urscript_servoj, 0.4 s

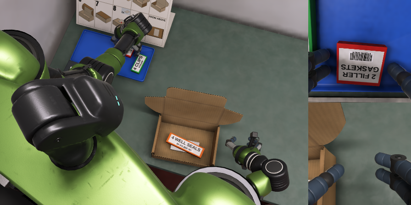R joints 28 -13 107 53 -106 33, 442 -241 1002, 56 26 -79, 41 -91 -1, 40, tips 0 -29 145, 12 28 147, -12 28 147. L joints 10 25 46 -41 -77 -76, 563 377 871, 0 0 -100, -22 98 0, 74, tips 0 45 146, 12 -46 146, -12 -46 147. Torso joints 823. Base. Camera 6 -159 2218, 29 20 -94, 57 -82 0
servoj([0.4965, -0.2204, 1.8650, 0.9237, -1.8421, 0.5765]) # right
rq_move(175) # right
set_thumb([0.000, -0.029, 0.145]) # right
set_index([0.012, 0.028, 0.147]) # right
set_middle([-0.012, 0.028, 0.147]) # right
servoj([0.1752, 0.4373, 0.8059, -0.7137, -1.3525, -1.3235]) # left
rq_move(105) # left
set_thumb([0.000, 0.045, 0.146]) # left
set_index([0.012, -0.046, 0.146]) # left
set_middle([-0.012, -0.046, 0.147]) # left
set_torso([0.823])
set_base([0.000, 0.000, 0.0000])

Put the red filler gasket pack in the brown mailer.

servoj([0.1753, 0.4371, 0.8013, -0.7144, -1.3476, -1.3192]) # left
rq_move(121) # left
set_thumb([0.000, 0.040, 0.145]) # left
set_index([0.012, -0.041, 0.146]) # left
set_middle([-0.012, -0.041, 0.146]) # left
set_base([0.000, 0.000, -0.0001])
